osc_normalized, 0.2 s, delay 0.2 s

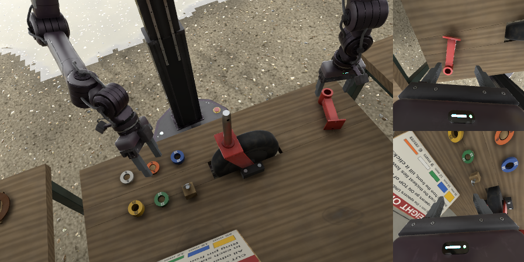R 484 -217 959, 49 11 -86, -78 50 -38, 70. L 458 407 882, 0 0 -100, -30 -95 0, 80. Base. Camera 858 -140 1614, -53 10 -84, 38 92 -13

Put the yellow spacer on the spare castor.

[0.001, -0.097, -0.079, -0.183, -0.155, 0.274, -0.27, -0.002, 0.049, -0.132, 0.006, 0.001, -0.050, -0.45, 0.000, 0.000, 0.000]
